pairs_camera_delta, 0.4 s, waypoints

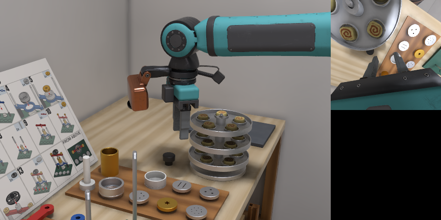R 37 48 1045, -2 94 35, 26 34 -90, 44. Camera 536, 2 -94 -35

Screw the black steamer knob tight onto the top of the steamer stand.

position x=-23 y=+37 z=+82 rotation rx=-0.6 ry=+31.1 rz=+11.8
